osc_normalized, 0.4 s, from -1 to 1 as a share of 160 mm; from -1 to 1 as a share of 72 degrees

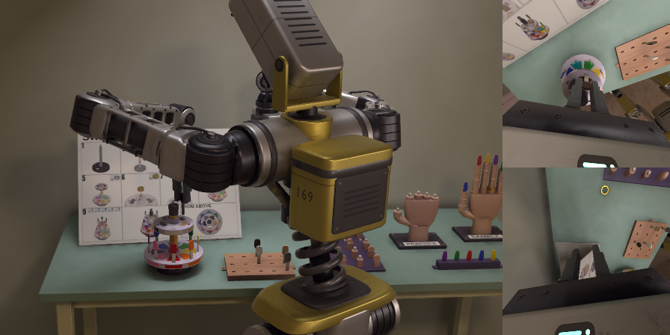R 500 -260 232, 0 0 -100, -98 20 0, 24. L 440 49 180, 3 -5 -100, -91 -41 0, 16. Base. Camera -931 851 774, 76 -57 -31, -59 -81 3

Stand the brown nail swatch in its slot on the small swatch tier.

[0.000, 0.000, 0.000, 0.000, 0.000, 0.000, 0.57, 0.000, 0.000, -0.050, 0.002, -0.007, 0.001, 0.75, 0.000, 0.000, 0.000]
